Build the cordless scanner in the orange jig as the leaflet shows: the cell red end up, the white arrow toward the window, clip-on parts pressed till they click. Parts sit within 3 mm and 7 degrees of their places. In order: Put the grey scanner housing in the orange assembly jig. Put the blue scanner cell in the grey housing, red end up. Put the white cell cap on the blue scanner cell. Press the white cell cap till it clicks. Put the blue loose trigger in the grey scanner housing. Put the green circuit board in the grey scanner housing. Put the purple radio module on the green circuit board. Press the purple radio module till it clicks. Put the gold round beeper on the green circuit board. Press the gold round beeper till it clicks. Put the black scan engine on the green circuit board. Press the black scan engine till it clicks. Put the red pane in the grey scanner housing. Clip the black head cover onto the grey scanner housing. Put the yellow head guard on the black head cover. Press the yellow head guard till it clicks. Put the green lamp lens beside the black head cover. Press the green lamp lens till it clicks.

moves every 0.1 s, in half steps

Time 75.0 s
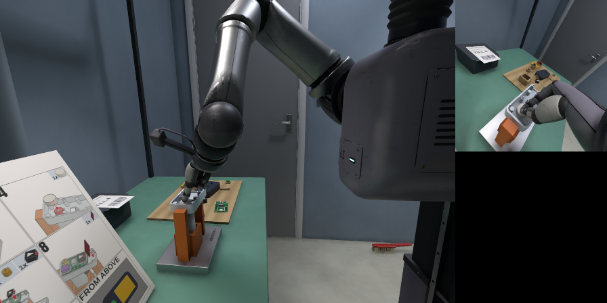C512 R477545359460592501501500600000t515535604i514541605m505538553r491536547e515451379

hold
hold
R498504501t501522489i505477487m500500501
R498498501t500509495i502491495m500499504r500499503
R498494501t498494500i499508500m500501506r500499504
R500490500t498489501i498514501m500499508r500497506
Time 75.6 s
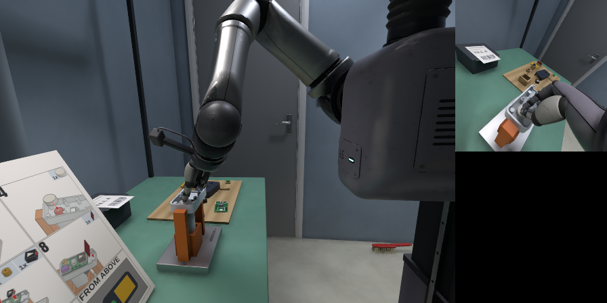C512 R477545360461592501501500600000t514532603i515544605m505537558r492535550e515450380

R502476499i498513501r500498506
R501464502r500499504
R499448527499502503500m500500501r500501502
R496442557499504503500
R493458593499506503500
